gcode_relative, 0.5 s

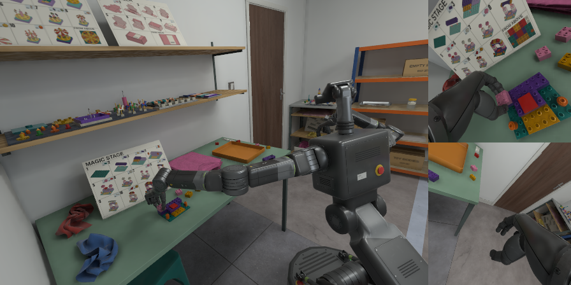R 449 -301 133, 0 0 -100, 100 0 0, 44, tips 15 17 125, 24 76 125, 6 76 125, -10 40 66, -21 39 60. L 340 827 45, 1 0 -100, -88 -47 -1, 26, tips 15 -25 124, 24 -65 126, 7 -65 125, -11 -43 56, -22 -42 51. Base. Camera -548 819 648, 89 -30 -34, -35 -93 -9

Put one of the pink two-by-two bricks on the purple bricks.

T1 G91 G1 X0.3 Y1.0 Z0.2 A0.0 B0.0 C0.0 S43.9
T2 G91 G1 X2.9 Y-1.0 Z13.5 A0.0 B0.0 C0.0 S31.2
T2 M100 (thumb) -2.1 29.4 8.5
T2 M100 (index) 1.9 -16.1 4.2
T2 M100 (middle) 0.8 -15.8 5.5
